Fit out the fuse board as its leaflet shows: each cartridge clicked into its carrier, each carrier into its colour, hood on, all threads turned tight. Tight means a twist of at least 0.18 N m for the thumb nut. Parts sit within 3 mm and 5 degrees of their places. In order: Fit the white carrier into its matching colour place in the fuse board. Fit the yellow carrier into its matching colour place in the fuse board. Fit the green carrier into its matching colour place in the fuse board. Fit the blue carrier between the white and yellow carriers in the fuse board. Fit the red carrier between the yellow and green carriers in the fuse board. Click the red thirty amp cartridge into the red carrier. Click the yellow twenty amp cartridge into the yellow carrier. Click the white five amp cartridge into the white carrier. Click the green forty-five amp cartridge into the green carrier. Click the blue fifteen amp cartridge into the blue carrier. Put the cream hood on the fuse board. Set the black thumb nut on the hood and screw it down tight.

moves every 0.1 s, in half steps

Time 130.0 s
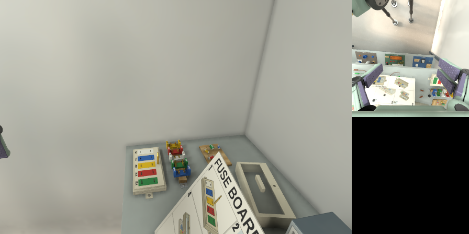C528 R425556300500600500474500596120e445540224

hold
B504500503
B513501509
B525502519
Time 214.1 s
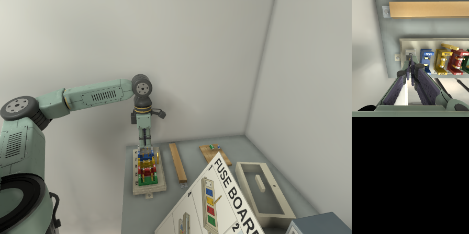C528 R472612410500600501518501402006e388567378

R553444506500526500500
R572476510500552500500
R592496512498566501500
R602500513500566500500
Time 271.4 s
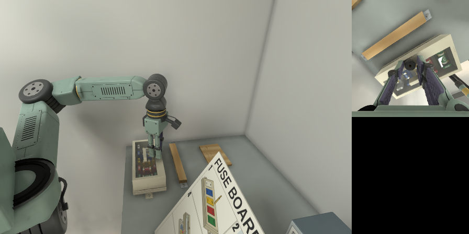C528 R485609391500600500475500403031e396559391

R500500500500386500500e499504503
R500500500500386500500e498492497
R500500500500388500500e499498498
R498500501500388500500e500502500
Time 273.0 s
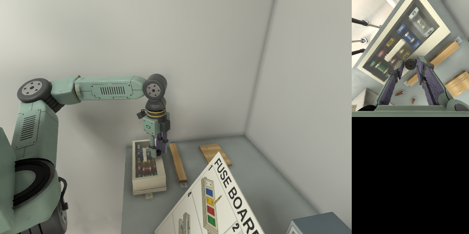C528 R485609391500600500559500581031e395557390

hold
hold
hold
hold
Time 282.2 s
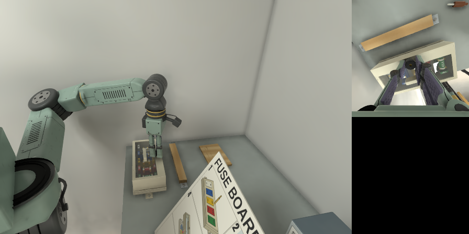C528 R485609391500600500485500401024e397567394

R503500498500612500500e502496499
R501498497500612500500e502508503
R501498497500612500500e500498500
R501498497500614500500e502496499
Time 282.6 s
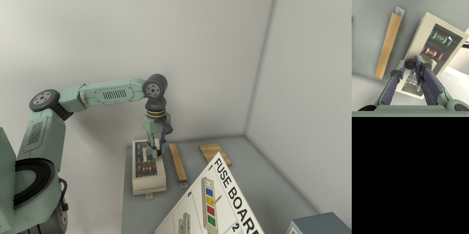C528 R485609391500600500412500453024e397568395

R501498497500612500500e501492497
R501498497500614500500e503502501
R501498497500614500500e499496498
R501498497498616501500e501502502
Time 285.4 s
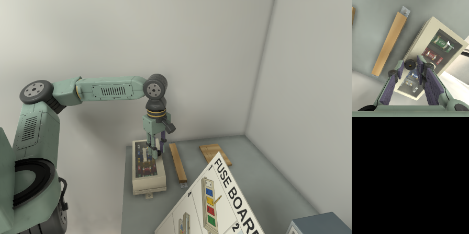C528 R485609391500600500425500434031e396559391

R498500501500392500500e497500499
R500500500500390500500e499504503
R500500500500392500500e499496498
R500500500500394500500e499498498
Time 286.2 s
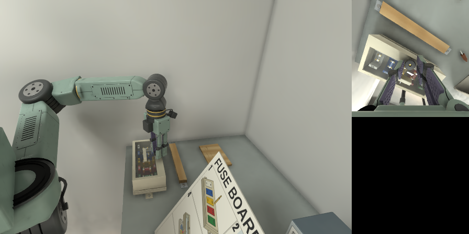C528 R485609391500600500572500431031e396559391

R500500500500390500500e502506503
R500500500500394500500e501496497
R500500500500394500500e500500500
R500500500500392500500e500500500
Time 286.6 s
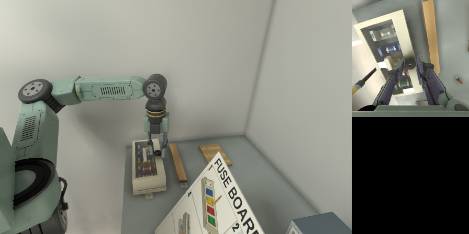C528 R485609391500600500600500503031e395558390

R500500500500394500500e501504502
R500500500500392500500e501494497
R500500500500390500500e502498499
R500500500500398500500
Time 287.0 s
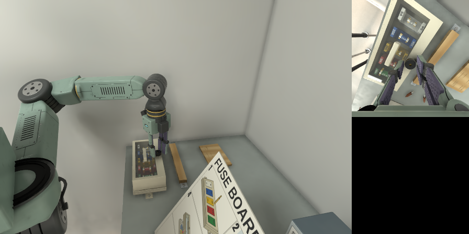C528 R485609391500600500569500572031e395558390

R500500500500436500500
hold
R500500500
R501500502500500500469
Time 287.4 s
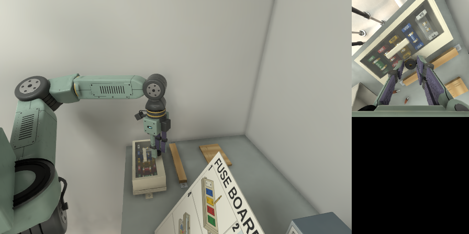C528 R485609391500600500546500589031e395555389

R500500500
hold
hold
hold
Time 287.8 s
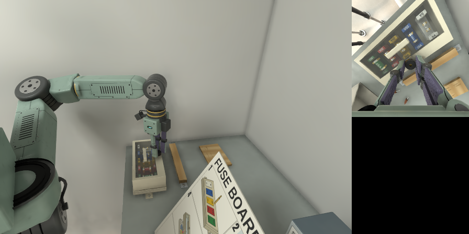C528 R485609391500600500546500589025e395555389

hold
R500500500500508500500
R500500500500546500500e505528516
R500500500500586500500
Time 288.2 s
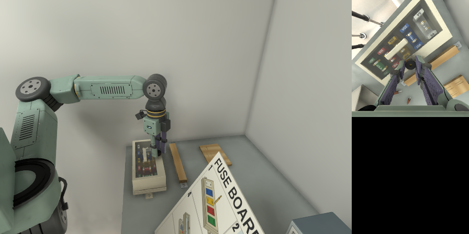C528 R485609391500600500557500582024e395557390

R500500500500608500500
R500500500500612500500
R502500499500612500500e508532514
R502500499500612500500e505520509
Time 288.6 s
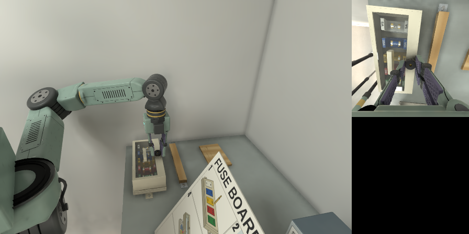C528 R485609391500600500599500516024e397567394

R502500499500612500500e501504502
R502500499500612500500e503500501
R502500499498614501500e501490497
R502500499498612501500e503500501
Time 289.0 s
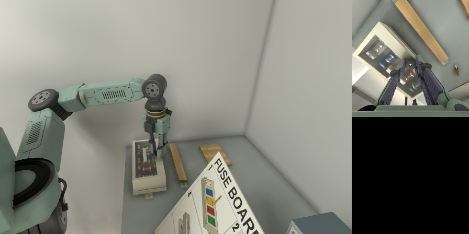C528 R485609391500600500579500439024e397567394

R502500499500612500500e502496499
R502500499500612500500e502506503
R502500499500614500500e500498500
R502500499500616500500e500498500
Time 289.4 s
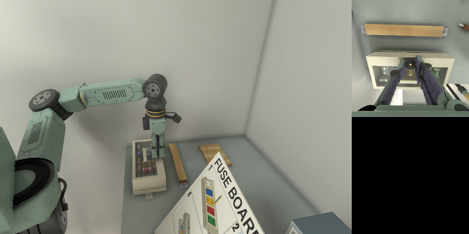C528 R485609391500600500511500401024e397568395

R502500499500614500500e498492497
R501500497500612500500e500500500
R501500497500612500500e500500500
R501500497500612500500e501504502
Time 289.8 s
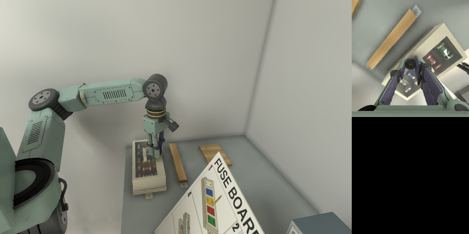C528 R485609391500600500442500418024e397567395

R501500497500616500500e500500500
R501498497500612500500e498492497
R501498497500614500500e499496498
R499500498500616500500e502498499
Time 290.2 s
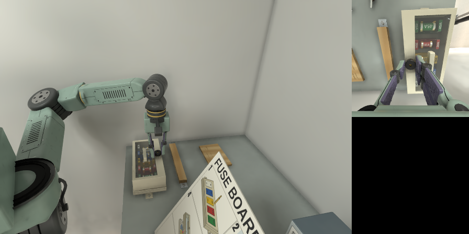C528 R485609391500600500401500485025e397567394

R500500500500616500500e501504502
R501500502500616500500e503500501
R500500500498614501500e504504502
R500500500500610500500
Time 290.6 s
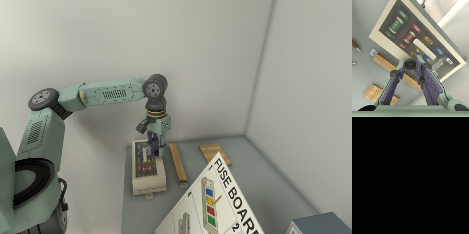C528 R485609391500600500429500570025e397567395

R500500500500570500500
R500500500500528500500
hold
hold
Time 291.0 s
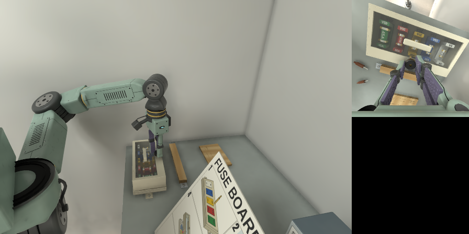C528 R485609391500600500453500588024e398570396

R500500500500502500512
hold
hold
hold
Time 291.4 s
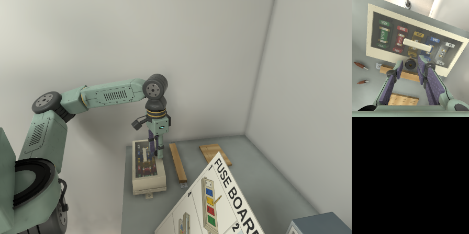C528 R485609391500600500454500589036e398570396

R500498500
R500486500
R500468500500500500524
R500440500
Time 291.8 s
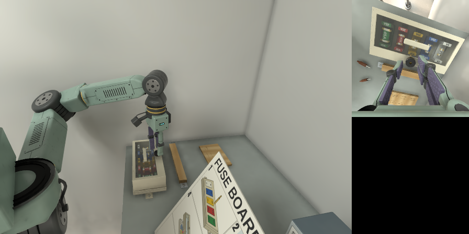C528 R485606391500600500454500589036e398569396

R500418500
R500408500e515448486
R502410499
R502430499
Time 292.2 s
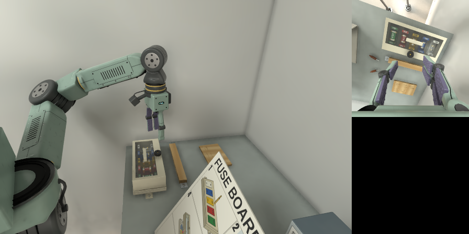C528 R485585391500600500454500589060e401559393

R500454500
R498480501
R500494500
hold
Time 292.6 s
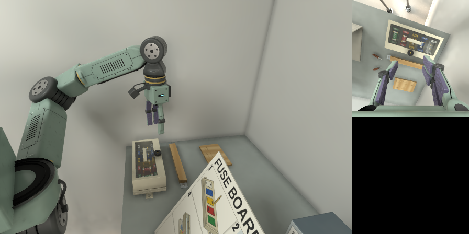C528 R485581391500600500454500589060e403557392

hold
hold
hold
hold
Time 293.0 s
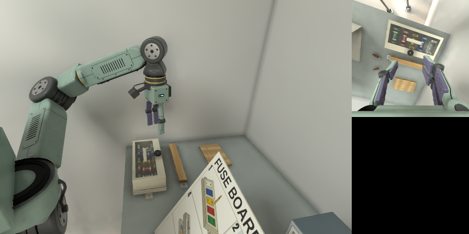C528 R485581391500600500454500589060e403557392

hold
hold
hold
hold
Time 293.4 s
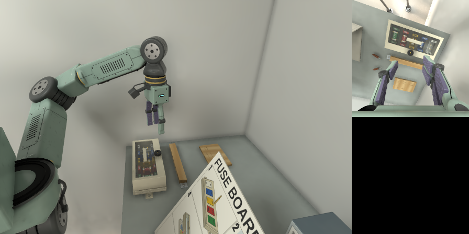C528 R485581391500600500454500589060e403557392

done
